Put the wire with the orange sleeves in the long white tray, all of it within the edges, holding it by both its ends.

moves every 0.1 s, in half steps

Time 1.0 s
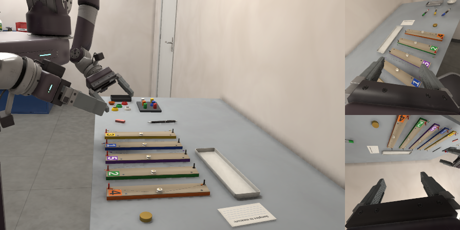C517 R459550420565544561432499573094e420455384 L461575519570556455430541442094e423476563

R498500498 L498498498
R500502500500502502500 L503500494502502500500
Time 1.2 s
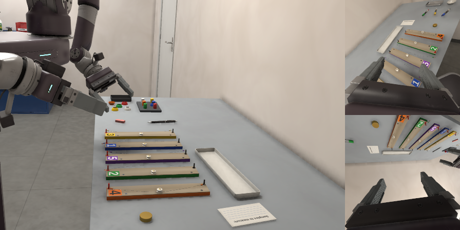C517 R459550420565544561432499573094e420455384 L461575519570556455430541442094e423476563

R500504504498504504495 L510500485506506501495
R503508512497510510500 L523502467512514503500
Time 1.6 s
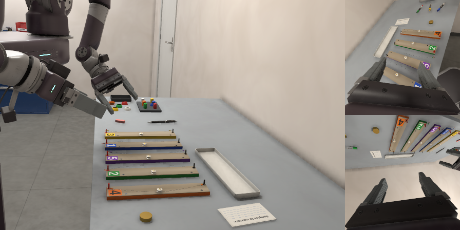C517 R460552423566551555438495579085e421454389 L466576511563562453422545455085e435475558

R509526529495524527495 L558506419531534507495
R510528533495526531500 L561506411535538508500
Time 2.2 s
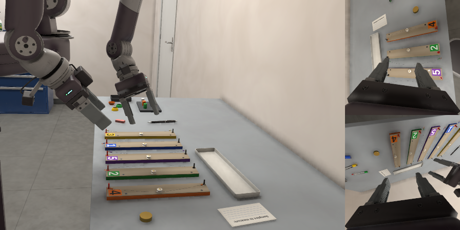C517 R463562434557573537466480592070e426451411 L485579485538585465411544509070e465461510

R502528540499522532496 L557498415545534509496
R504528538497522532500 L560496419545534511500
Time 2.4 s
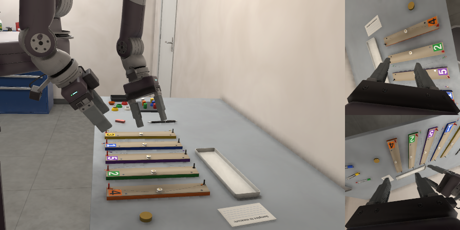C517 R464565439551580532476477594066e427450417 L491579477532592475411538527066e465458495

R508528537495522533495 L562496423548534513495
R510526533493522531500 L567492430544534515500
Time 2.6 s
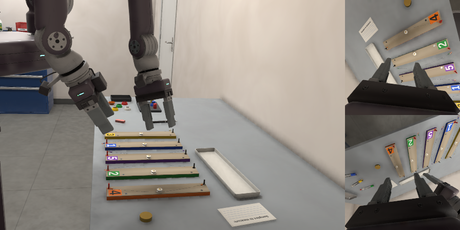C517 R465569442543586527487476596061e428450423 L498579469525596488414528543061e464457485

R511526529489520531495 L572490436538538518495
R512520521487518526500 L570492454530536517500
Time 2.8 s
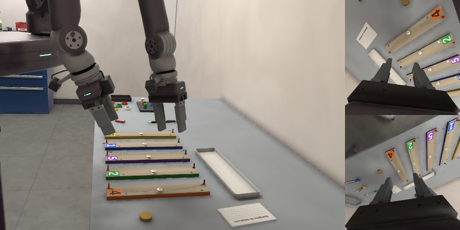C517 R466571445537590522494479597056e429451428 L504578464519598496418518554056e466458477

R513514513486516518500 L560494473518532514500
R513510507485514514500 L555494484511530513500
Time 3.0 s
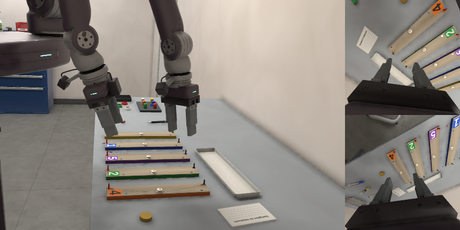C517 R469573446531594514503485599056e430452431 L512578460512599502426508567056e470461474

R507508507487510511500 L545494487507526511500
R501504506493506507500e497510510 L525494491
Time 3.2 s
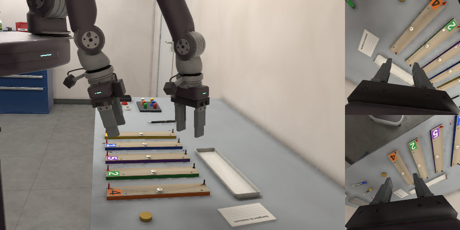C517 R469574447527596509507489599056e430453433 L517577459508600503432503573056e473464473

L506496497
Re492504497
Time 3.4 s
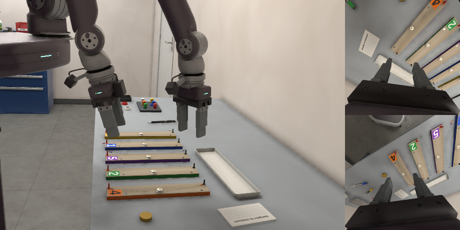C517 R469574447527596508507489599056e430454434 L517577459508600503432503573056e474464473

Re490504497
R498498500500500500500 L498498500500500500500
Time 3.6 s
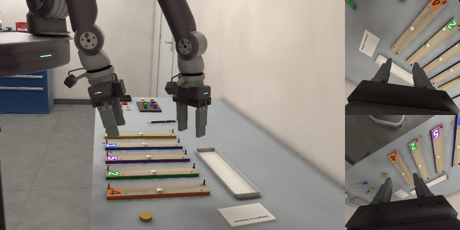C517 R469574447527596508507489599056e430454434 L517577459508600503432503573056e473464473

Re481510494
Re481510492
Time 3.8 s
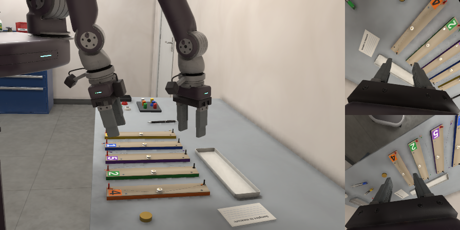C517 R469574447527596508507489599056e430454434 L518577459508600503432503573056e474464474

Re479510492
Re479510492
Re479510492
Re479512492
Re477512492
R498498500500500500497e477512492 L498498500500500500497
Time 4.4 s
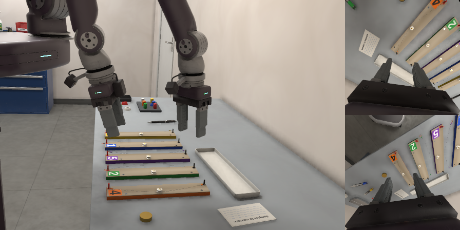C517 R469574447527596508507489599056e430454434 L517577459508600503432503573056e474464474

R502500502496504502500 L512496499498508504500
R508504503489508507500e516506520 L536494496499520508500e512510503
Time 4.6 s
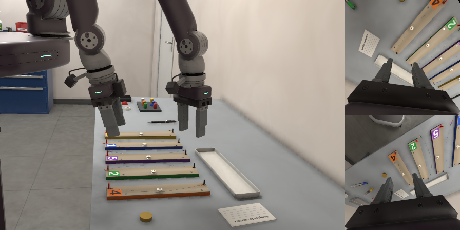C517 R470574447526596508508490599053e431453434 L518577459507600503433503574053e474465474

R510510503485510510500e519512526 L550494499499528510500e533532509
R509508505483510512500e508510519 L544496499497524510500e529532509
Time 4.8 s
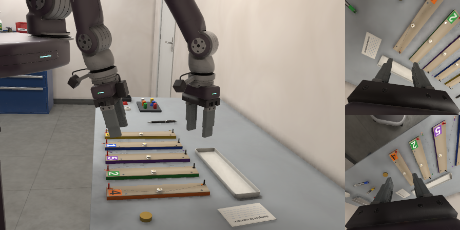C517 R471574447527596504510493599053e433453436 L524577459503600502441500581053e477468474

R501512508485510514500 L526494501497514506500
L508498501498506502500
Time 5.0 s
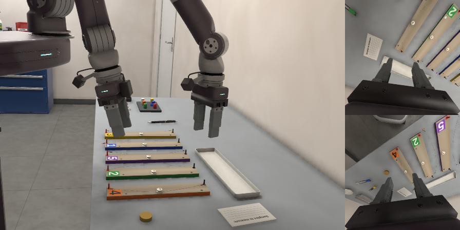C517 R473575446526597499513498599053e433454437 L527577459500600500446500584053e480470475

hold
hold
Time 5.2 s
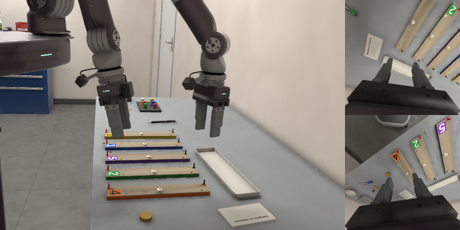C517 R472575448521598497515500599053e434455439 L528576459500600500447500585053e480471476

hold
hold
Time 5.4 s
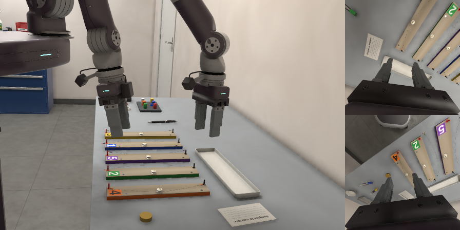C517 R472575448521598497515500599053e434455439 L528576459500600500447500585053e480471476

hold
hold
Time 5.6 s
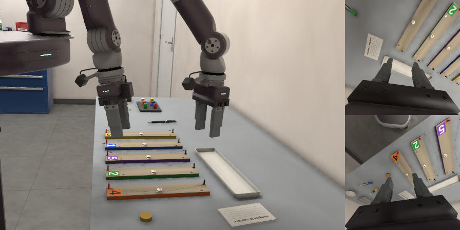C517 R472576448521598497515500599053e434455439 L528576459500600500447500584053e480471476

R494498497 L496496498
L494496499
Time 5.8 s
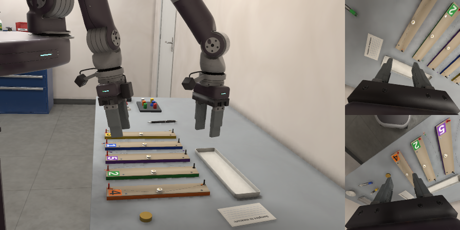C517 R472576448521598497515500599053e434455439 L528576459500600500446500584053e480471476

hold
hold
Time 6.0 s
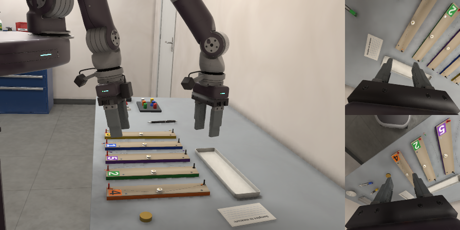C517 R471575447521598497515500599053e434455439 L527576459500600500446500584053e480470476

hold
R496502500
R496510500e502512500 L498508498e502514500
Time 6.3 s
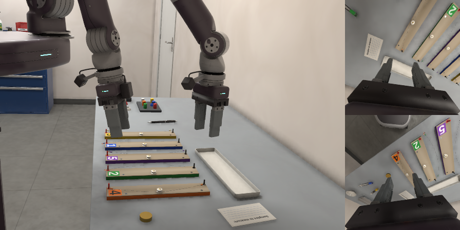C517 R471576447521598497515500599053e434456439 L527576459500600500446500584053e480470475

R496524498e502526500 L498524498e502530500
R496540498e504542500 L496540500e502544500
